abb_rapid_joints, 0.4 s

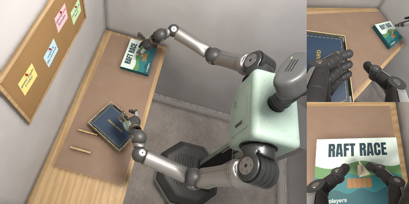R joints 22 36 7 67 -53 -49 129, 645 -532 123, 51 -7 -86, 0 -100 8, 30, tips 0 -25 145, 23 103 129, 0 22 146, -23 102 129. L joints 18 3 -8 87 -65 -39 139, 592 -33 176, 40 -71 -59, -62 -68 40, 20, tips 0 20 145, 23 -18 147, 0 -18 147, -23 -18 146. Torso joints 934. Base. Camera 506 495 1408, -3 -46 -89, -97 -21 14
T_ROB_R: MoveAbsJ [22.3,35.6,7.2,67.0,-52.8,-48.5,129.4], vmax, fine, tool0;
T_ROB_R: g_MoveTo 29.7;
T_ROB_R: Set_thumb [0.0,-25.0,144.8];
T_ROB_R: Set_index [23.0,102.7,129.0];
T_ROB_R: Set_middle [0.0,22.3,146.4];
T_ROB_R: Set_ring [-23.0,102.4,129.4];
T_ROB_L: MoveAbsJ [17.8,3.0,-8.3,87.3,-64.9,-38.7,139.3], vmax, fine, tool0;
T_ROB_L: g_MoveTo 19.7;
T_ROB_L: Set_thumb [0.0,19.7,145.1];
T_ROB_L: Set_index [23.0,-17.8,146.8];
T_ROB_L: Set_middle [0.0,-17.6,146.6];
T_ROB_L: Set_ring [-23.0,-18.1,146.4];
Set_torso [933.8];
Set_base [0.0,0.0,0.0];

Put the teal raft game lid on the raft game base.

T_ROB_R: MoveAbsJ [22.6,35.6,7.0,66.5,-52.6,-48.4,129.2], vmax, fine, tool0;
T_ROB_R: g_MoveTo 29.5;
T_ROB_R: Set_thumb [0.0,-25.0,145.2];
T_ROB_R: Set_index [23.0,102.1,128.6];
T_ROB_R: Set_middle [0.0,22.5,146.6];
T_ROB_R: Set_ring [-23.0,102.4,129.6];
T_ROB_L: MoveAbsJ [18.0,2.9,-8.5,87.1,-64.8,-38.8,139.3], vmax, fine, tool0;
T_ROB_L: g_MoveTo 19.5;
T_ROB_L: Set_thumb [0.0,19.3,145.2];
T_ROB_L: Set_index [23.0,-17.7,147.0];
T_ROB_L: Set_middle [0.0,-17.5,146.8];
T_ROB_L: Set_ring [-23.0,-18.2,146.3];
Set_base [-10.6,2.9,-1.4];
